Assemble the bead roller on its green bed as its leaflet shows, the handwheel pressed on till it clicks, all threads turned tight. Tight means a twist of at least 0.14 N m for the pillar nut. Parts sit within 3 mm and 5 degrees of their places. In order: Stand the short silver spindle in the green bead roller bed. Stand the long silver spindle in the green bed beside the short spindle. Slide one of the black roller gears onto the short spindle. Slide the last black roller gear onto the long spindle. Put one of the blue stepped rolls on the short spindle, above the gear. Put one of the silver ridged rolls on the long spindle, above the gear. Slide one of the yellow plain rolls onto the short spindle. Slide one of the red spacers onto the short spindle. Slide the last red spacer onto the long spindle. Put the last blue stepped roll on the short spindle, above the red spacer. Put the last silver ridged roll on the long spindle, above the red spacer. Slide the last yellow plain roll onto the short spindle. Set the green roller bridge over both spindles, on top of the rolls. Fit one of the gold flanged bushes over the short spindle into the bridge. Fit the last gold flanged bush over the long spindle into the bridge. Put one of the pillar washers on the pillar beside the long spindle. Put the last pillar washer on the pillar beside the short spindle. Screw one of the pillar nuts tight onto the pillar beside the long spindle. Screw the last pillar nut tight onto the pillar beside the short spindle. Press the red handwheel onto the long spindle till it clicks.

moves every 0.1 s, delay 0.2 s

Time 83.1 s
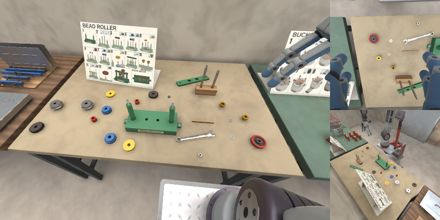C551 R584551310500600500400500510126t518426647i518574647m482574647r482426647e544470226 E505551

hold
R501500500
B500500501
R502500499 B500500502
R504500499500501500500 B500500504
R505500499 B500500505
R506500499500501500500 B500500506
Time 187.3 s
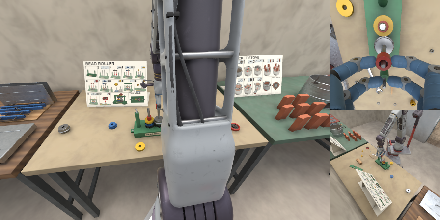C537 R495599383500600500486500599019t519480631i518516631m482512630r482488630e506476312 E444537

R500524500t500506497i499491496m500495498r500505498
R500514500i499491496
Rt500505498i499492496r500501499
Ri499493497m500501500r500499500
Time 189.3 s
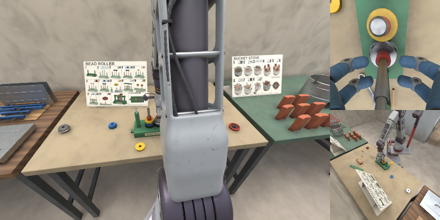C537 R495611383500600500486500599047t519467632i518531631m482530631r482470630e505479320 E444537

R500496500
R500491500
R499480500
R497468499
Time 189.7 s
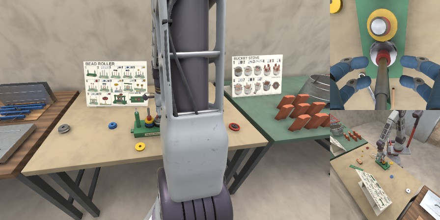C537 R495610383500600500486500599047t519468631i518531631m482532631r482468630e505478318 E444537

R488459500
R474455501
R460462502
R449474502
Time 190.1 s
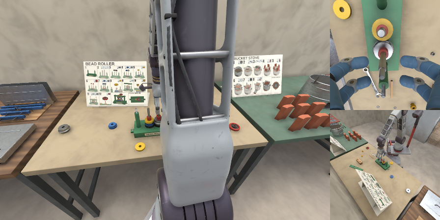C537 R490594383500600501486499599047t519468631i518531631m482532631r482468630e505475308 E444537

R442488503
R439498503
R439508503
R440515503
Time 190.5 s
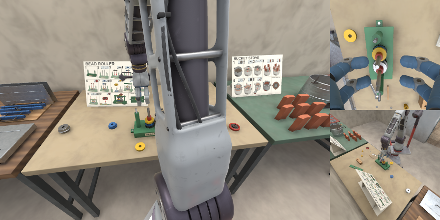C537 R467587385501600500486500599047t519468631i518531631m482532631r482468630e498476309 E444537

R442521503
R444527503
R448534502
R454541502
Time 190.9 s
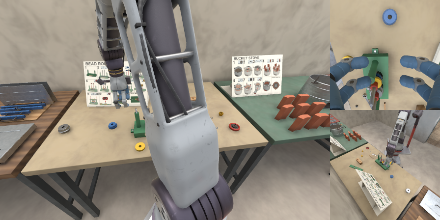C537 R442595386501600500486500599047t519468631i518531631m482532631r482468630e485482318 E444537

R463543502
R474542502
R485535500
R494524500
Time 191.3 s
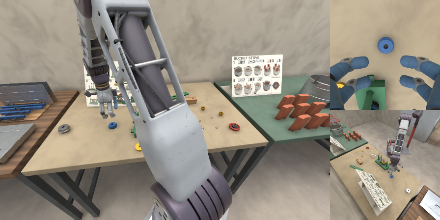C537 R426613386501600500486500599047t519468631i518531631m482532631r482468630e472492328 E444537

R498513500
hold
R500501500
hold
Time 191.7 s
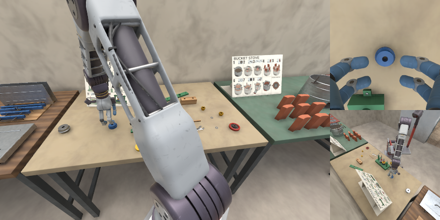C537 R424620386501600500486500599047t519468631i518531631m482532631r482468630e469495331 E444537

hold
R500506500
R500512500
R500519500
R500521500
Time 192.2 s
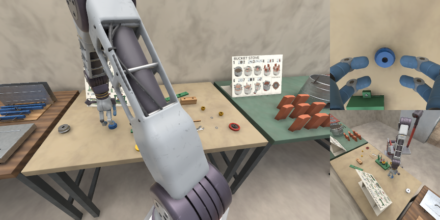C537 R424622386500600500486500599047t519468631i518531631m482532631r482468630e468496332 E444537

R500521500
R500518500500500501500
R500516500
R500513500
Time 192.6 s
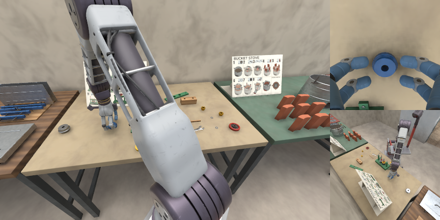C537 R424630386500600500486500599047t519468631i518531631m482532631r482468630e465500335 E444537

hold
R500502500
Ri500501500
hold
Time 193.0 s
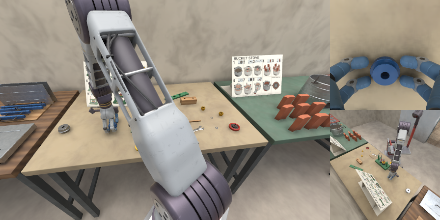C537 R424634386500600500486500599047t519468631i518531630m482532630r482468630e465501336 E444537

Rt500501500i500498500m500498500r500502500
Rt500504500i500495500m500495500r500505500
hold
Ri500495500m500495500r500505500
Rt500505500i500495500m500495500r500505500
Ri500495500m500495500r500505500
Rt500504500i500498500m500495500r500505500
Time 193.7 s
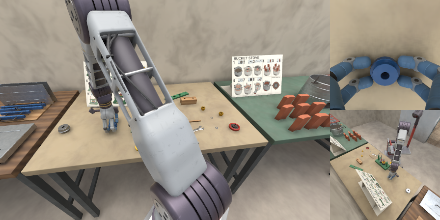C537 R424634386500600500486500599038t519472631i518526630m482527630r482473630e465501336 E444537

Rt500503500i500501500m500495500r500499500
Rt500500499i500496499m500496499r500504499
Rt500505497i500487495m500489495r500512495
Rt500511494i500479490m500482490r500520490
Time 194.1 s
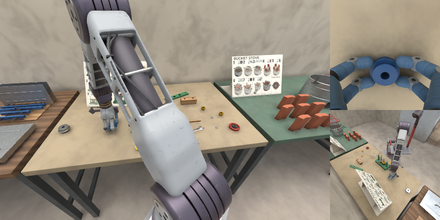C537 R424634386500600500486500599034t519475631i518525631m482524631r482475630e465501336 E444537

Rt500512494i500479489m500480489r500521489
R500499500
R500493500
R500485500m500481490
R504470500
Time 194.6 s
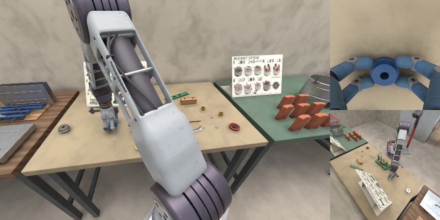C537 R424633386500600500486500599032t519475630i518524630m482523630r482475630e465501336 E444537

R510458499
R521448498
R532447497
R541449495
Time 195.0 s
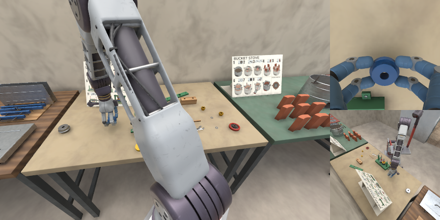C537 R429617386499600500486500599032t519475630i518524630m482523630r482475630e472492329 E445537

R546453495
R551458495
R554462494
R556466494
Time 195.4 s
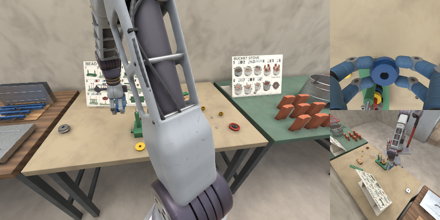C537 R448597384499600500486499599032t519475630i518524630m482523630r482475630e488480317 E444537

R557470494
R554476495
R547483495
R534492497
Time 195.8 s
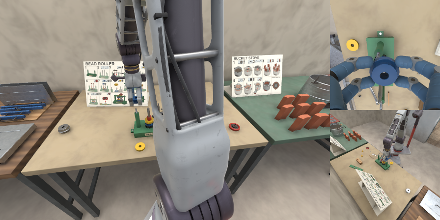C537 R471584381499600500486499599032t519475630i518524630m482523630r482475630e501474305 E444537

R521499498
R509501499
hold
hold
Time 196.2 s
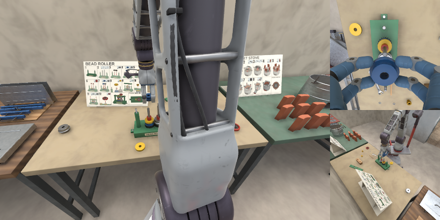C537 R481583380499600500486500599032t519475630i518524630m482523630r482475630e505473301 E444537

R498506501
R497513501
R495522500
R494526500
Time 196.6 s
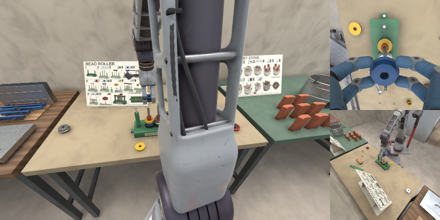C537 R480586380500600500486500599032t519475630i518524630m482523630r482475630e504473303 E444537

R495524500
R497519500
R499516500
R499516500
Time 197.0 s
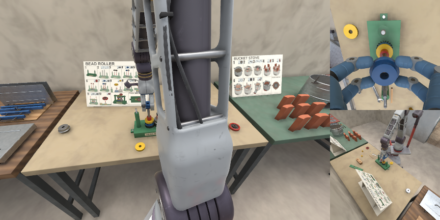C537 R478595380500600500486500599032t519475630i518524630m482523630r482475630e502475309 E444537

R500521499
R500527500500500499500
R500525500
R499518500
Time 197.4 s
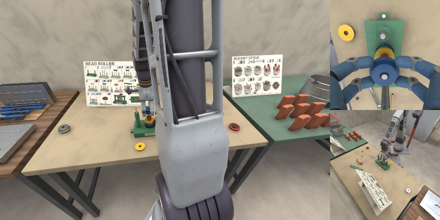C537 R478605380500600500486500599032t519475630i518523630m482523630r482475630e500477314 E444537

R500509500
hold
hold
hold
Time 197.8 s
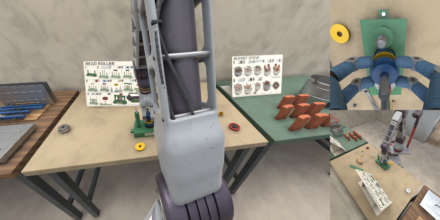C537 R478610380501600500486500599032t519475630i518524630m482523630r482475630e498479318 E444537

Rt500506497i500489495m500490495r500512495
Rt500500499i500499500m500499500r500501500
Rt500499500i500501500m500501500r500499500
hold
Rt500498500i500502500m500502500r500499500
Rr500499500
Rt500494500i500505500m500505500r500495500
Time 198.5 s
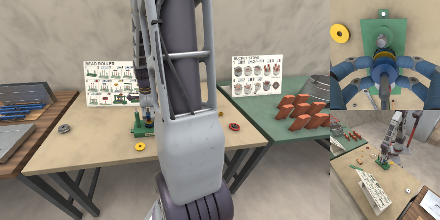C537 R478609380501600500486500599035t519474630i518525630m482524630r482474631e498479318 E444537

Rt500494500i500507500m500507500r500492500
Ri500506500m500507500r500494500
Rr500498500
hold
Rt499500501
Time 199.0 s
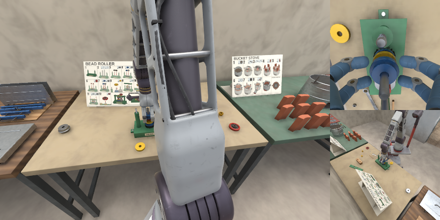C537 R478609380501600500486500599047t519468630i518531631m482531631r482468631e498479318 E444537

R500496500
R500489500
R498480500
R495472500
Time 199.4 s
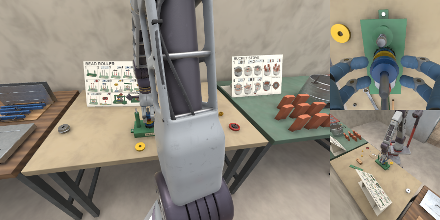C537 R478607380500600500486500599048t518467631i518532631m482532631r482468631e499478316 E444537

R483470499
R466476499
R449485499
R440494500
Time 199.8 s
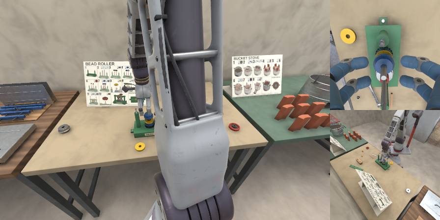C537 R471596380500600500486500599048t518468631i518532631m482532631r482468631e498476310 E444537

R435500500
R434505500
R435507499
R435509499
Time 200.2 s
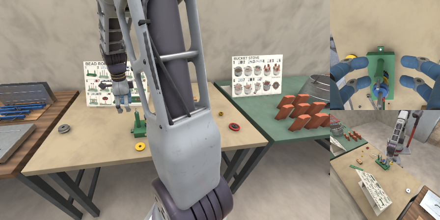C537 R444595380501600500486500599048t518468631i518532631m482532631r482468631e487480315 E444537

R435511499
R436513499
R436514500
R436514500
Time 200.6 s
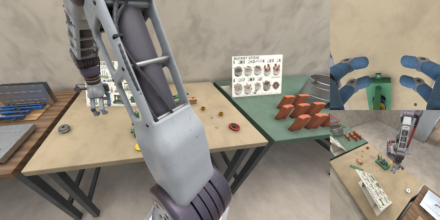C537 R417600380501600500486500599048t518468631i518532631m482532631r482468631e471488321 E444537

R436515499
R437516499
R437518499
R437518500
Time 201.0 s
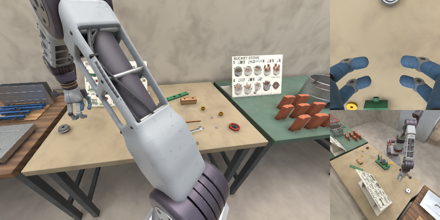C537 R390606379501600500486500599048t518468631i518532631m482532631r482468631e454501326 E444537

R441518499
R448518500
R460516500
R475513500
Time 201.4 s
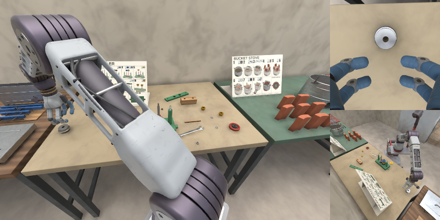C537 R365614379501600500486501599048t518468631i518532631m482532631r482468631e438519329 E444537

R488507500
R495503500
hold
hold
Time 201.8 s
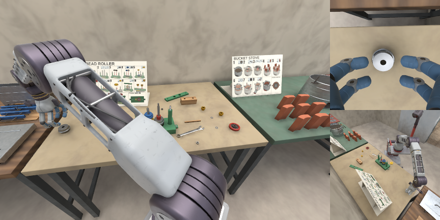C537 R358617379501600500486500599048t518468631i518532631m482532631r482468631e433527329 E444537

hold
R504506499
R507514498500500501500
R507522498
R504526499
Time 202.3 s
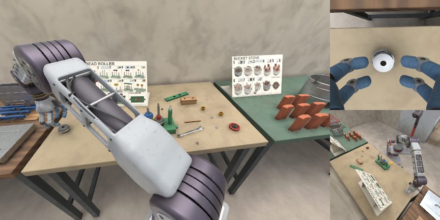C537 R359619379500600500486500599048t518468631i518532631m482532631r482468631e434526329 E444537

R501525500
R500519500
R500510500
hold
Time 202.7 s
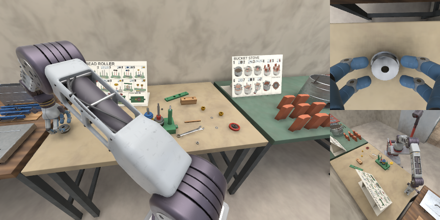C537 R360629378500600500486500599048t518468631i518532631m482532631r482468631e432529330 E444537

hold
Rt500502500i500498500m500498500r500502500
Rt500505500i500495500m500495500r500505500
Rr500505500
Ri500495500m500495500r500505500
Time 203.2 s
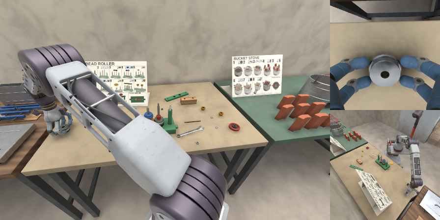C537 R360631378500600500486500599045t518469631i518531631m482531631r482470631e432529331 E444537

Ri500499500m500499500r500501500
Rt500505497i500493497m500493497r500507497
Rt500510496i500487495m500487495r500513495
Rt500512494i500482492m500483492r500518492
R500499500t500512495
R500493500
R502485500
R511473501
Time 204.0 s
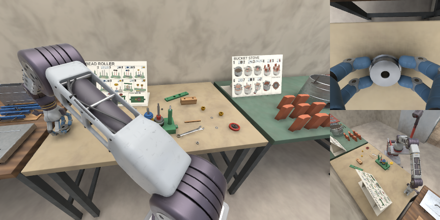C537 R361630378500600500486500599042t518471631i518529631m482529631r482471631e432529330 E444537

R524464501
R540461502
R551464501
R557469502
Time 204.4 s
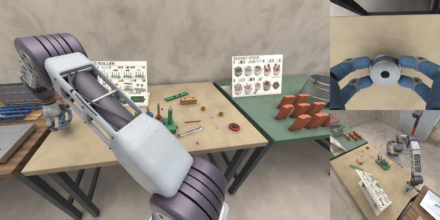C537 R367619379500600500486500599042t518471631i518529631m482529631r482471631e441516328 E444537

R560472502
R562475502
R562476502
R562478502
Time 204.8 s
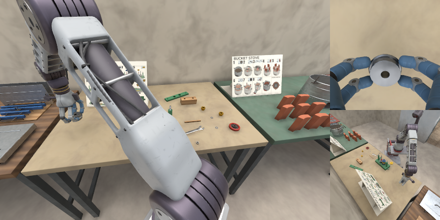C537 R392607380499600500486500599042t518471631i518529631m482529631r482471631e458497325 E444537

R562480502
R563481502
R563481503
R564482503500500499500
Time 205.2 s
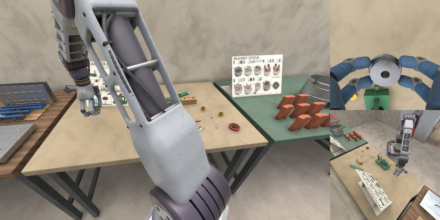C537 R418598380499600500486500599042t518471631i518529631m482529631r482471631e475486319 E444537

R564483502
R564484502
R564484503
R564485503
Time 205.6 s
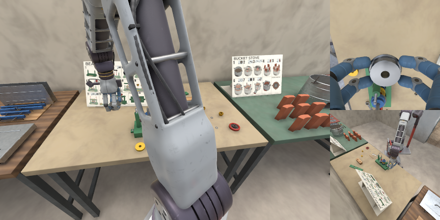C537 R445591381499600500486500599042t518471631i518529631m482529631r482471631e491478312 E444537

R564486502
R564487503
R564488503
R559491503
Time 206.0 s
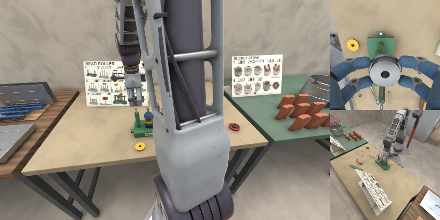C537 R472586382499600500486500599042t518471631i518529631m482529631r482471631e502474305 E444537

R550494502
R535497502
R522499502
R510500502
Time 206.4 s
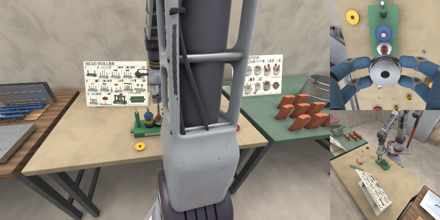C537 R495583382499600500486500599042t518471631i518529631m482529631r482471631e508473301 E445537

hold
hold
hold
R493500499
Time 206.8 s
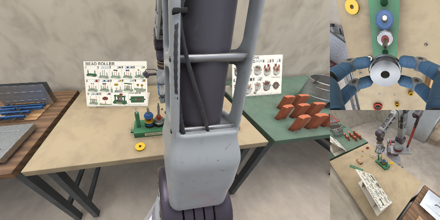C537 R499583383500600500486500599042t518471631i518529631m482529631r482471631e509473301 E444537

R486501498
R482504498
R481507498
R487510498
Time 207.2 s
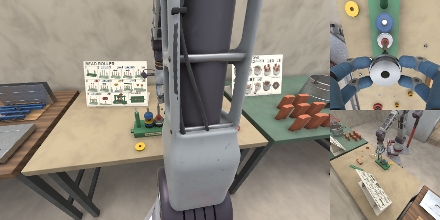C537 R495584382500600500486500599042t518471631i518529631m482529631r482471631e507473302 E444537

R495511499
R501517500
R502524500
R502530500
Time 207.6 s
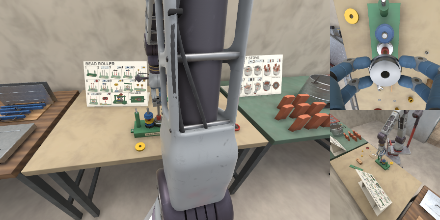C537 R491589382500600500486500599042t518471631i518529631m482529631r482471631e506474305 E444537

R501531500
R501526500
R500518500
R499510500
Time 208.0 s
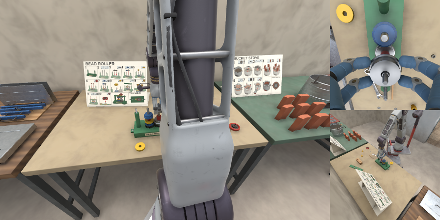C537 R491601382500600500486500599042t518471631i518529631m482529631r482471631e505476313 E444537

R498506500
hold
R499500500
hold
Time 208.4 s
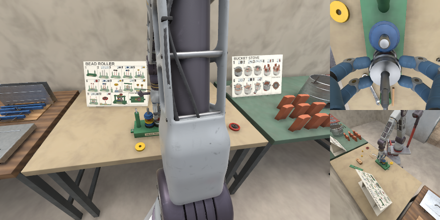C537 R491606382500600500486500599042t518471631i518529631m482529631r482471631e504477315 E444537

hold
R500500500t500509496i500486495m500487495r500513495
Rt500503499i500495499m500495499r500505499
R500499500t500499500i500501500m500501500r500499500
hold
Rt500498500i500502500
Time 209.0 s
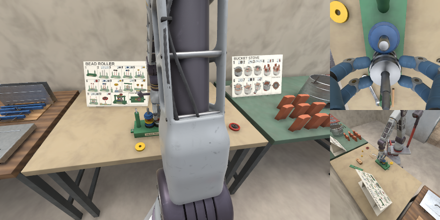C537 R491606382500600500486500599042t518471631i518529631m482529631r482471631e504477315 E444537

Rm500502500r500498500
Rt500498500i500502500m500503500r500497500
hold
hold
hold
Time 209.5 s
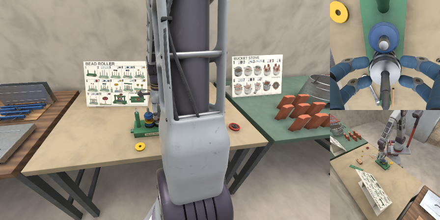C537 R491606382500600500486500599047t518468631i518531631m482532631r482468631e504477315 E444537

R500498499
R500493499
R500486500
R499474499500498500500
R498463496500496500500
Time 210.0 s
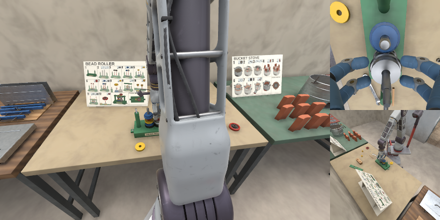C537 R491604382500600500486500599047t518468631i518532631m482532631r482468631e504476313 E444537

R493464489500489500500
R487474481499480500500
R480491471499471500500
R476508465500464500500
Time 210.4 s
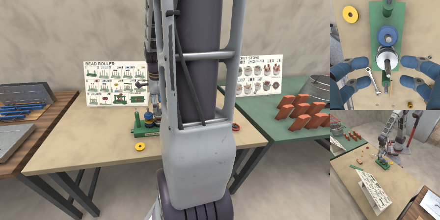C537 R488591379500600501474499597047t518468631i518532631m482532631r482468631e506473301 E444537

R474524462500461500500
R475535462499461500500
R476543464499463500500
R478547468500467500500
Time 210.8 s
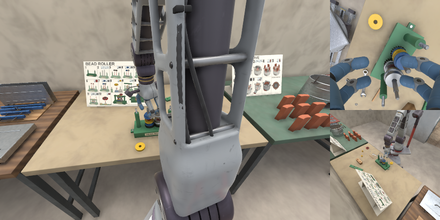C537 R479596364500600500430500571047t518468631i518532631m482532631r482468631e504472296 E444537

R483546475500474500500
R488541482500482501500
R494530490499490501500
R497519496
